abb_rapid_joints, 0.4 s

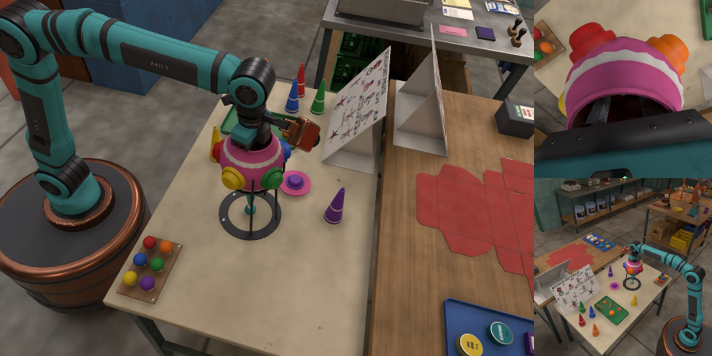R joints 36 11 84 0 85 14, 642 -414 265, 0 0 -100, 77 64 0, 46. Base. Camera 441 -1004 928, 25 59 -77, 94 -33 6
MoveAbsJ [35.6,11.2,83.7,0.2,84.8,14.5], vmax, fine, tool0;
g_MoveTo 46.2;
Set_base [0.0,0.0,0.0];

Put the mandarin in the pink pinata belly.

MoveAbsJ [35.5,11.2,82.3,0.2,86.3,14.5], vmax, fine, tool0;
